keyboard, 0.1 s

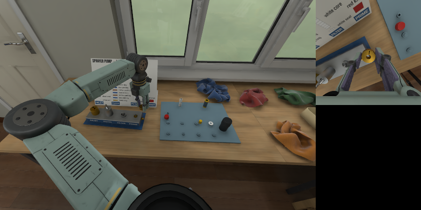R -86 475 491, 0 100 0, 84 0 -55, 36. Base. Camera 1320, 0 69 72, 100 0 0

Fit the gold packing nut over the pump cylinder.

> a19 r5 s1 q4 x12
